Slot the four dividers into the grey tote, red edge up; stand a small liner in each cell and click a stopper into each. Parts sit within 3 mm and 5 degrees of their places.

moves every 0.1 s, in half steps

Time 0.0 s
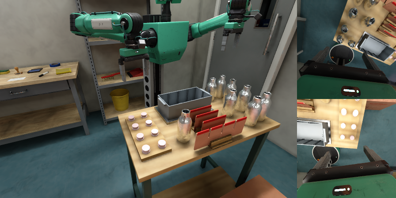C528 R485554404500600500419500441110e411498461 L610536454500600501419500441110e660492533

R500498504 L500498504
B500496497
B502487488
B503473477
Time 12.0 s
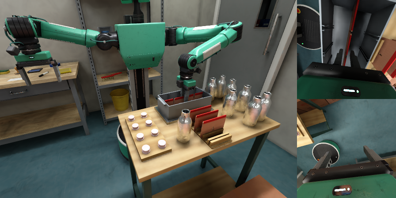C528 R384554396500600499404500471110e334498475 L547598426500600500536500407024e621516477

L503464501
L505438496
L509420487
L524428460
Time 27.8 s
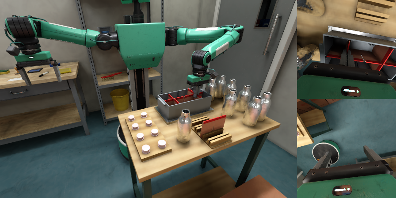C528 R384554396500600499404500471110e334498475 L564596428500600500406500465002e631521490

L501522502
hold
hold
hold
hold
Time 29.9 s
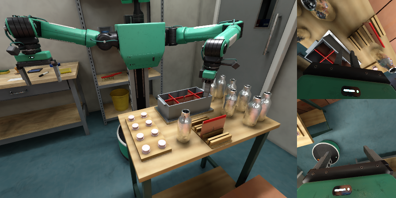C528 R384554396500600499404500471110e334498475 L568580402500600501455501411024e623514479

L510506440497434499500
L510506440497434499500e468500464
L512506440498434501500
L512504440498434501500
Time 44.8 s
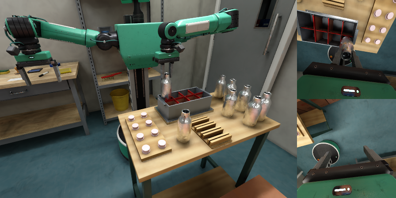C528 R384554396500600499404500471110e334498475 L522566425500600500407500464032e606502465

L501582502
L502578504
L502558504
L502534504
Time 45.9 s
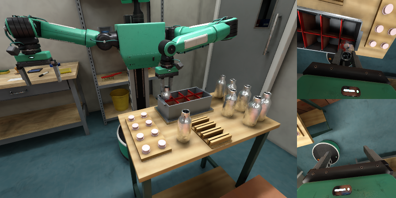C528 R384554396500600500404500471110e334498475 L522582425500600500407500464032e606511463

L500502504
L499506503500500500520
L501504502
hold
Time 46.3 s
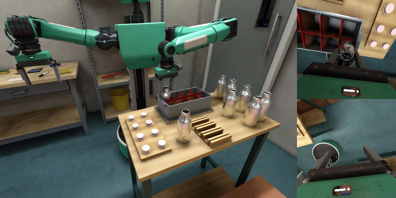C528 R384554396500600500404500471110e334498475 L521583425500600500407500464052e605511462

hold
L501496502
L501484502
L503468503
L513448500
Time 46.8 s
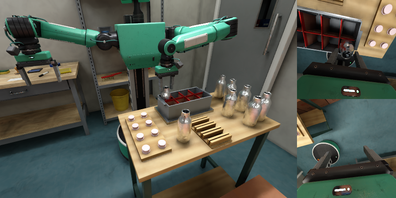C528 R384554396500600500404500471110e334498475 L521579425500600500407500464052e606510463

L529438500
L559446495500498500500e531472534
L588464490500496500500
L606480486500494500500
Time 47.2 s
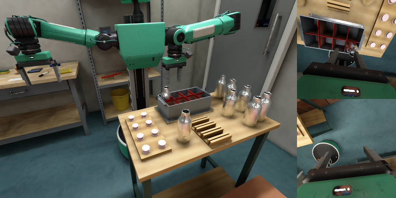C528 R384554396500600499404500471110e334498475 L533569423500600500407500463052e613504471

L610494486500492500500
L610502486499492498500
L610504486499492498500
L609506487500492500500e540508552
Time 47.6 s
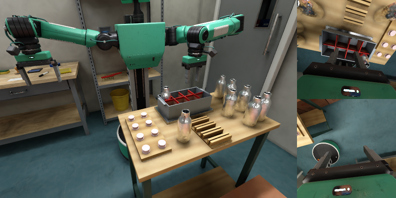C528 R384554396500600500404500471110e334498475 L556569419500600500409500458052e625507483

L610506486500492500500
L610504485499492498500
L608506485499492498500
L610506486500492500500
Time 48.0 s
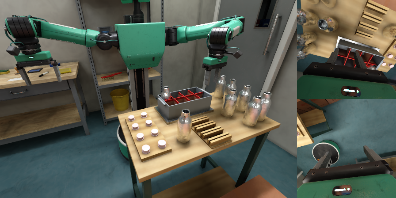C528 R384554396500600499404500471110e334498475 L580570415500600500412500452052e632510493

L609504487500492500500
L596504489499494498500e513506523
L579504490499496498500e507500515
L557502494
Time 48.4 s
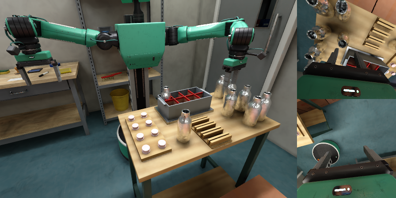C528 R384554396500600499404500471110e334498475 L600572412500600500414500448052e635511499

L534498497
L515498500
hold
hold
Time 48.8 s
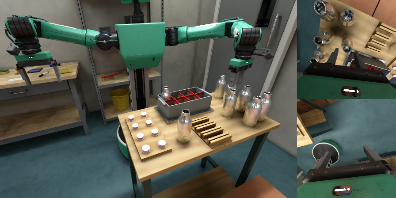C528 R384554396500600499404500471110e334498475 L605572412500600500414500448052e635512500

hold
hold
L501510502
L500524500
L498542501
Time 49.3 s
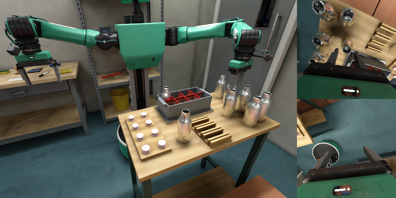C528 R384554396500600499404500471110e334498475 L605574412500600500414500448052e635513500

L498550501
L499542503
L501526502
L501510502
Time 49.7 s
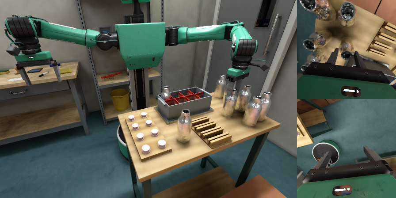C528 R384554396500600500404500471110e334498475 L605583411500600500414500448052e635516499

hold
hold
L501498502500500500460
L501498502500500500460
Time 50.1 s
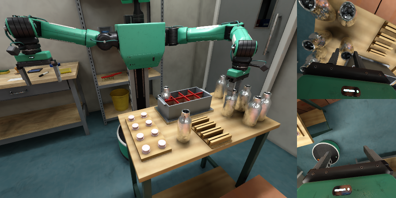C528 R384554396500600499404500471110e334498475 L605583411500600500414500448035e635516499

L499498503500500500460
L499500503498500501490
L501500502498500501490
L501500502501500502490
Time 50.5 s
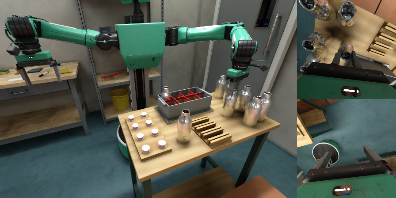C528 R384554396500600499404500471110e334498475 L605583411500600500414500448032e636517499

hold
L499500503500500500500
hold
hold
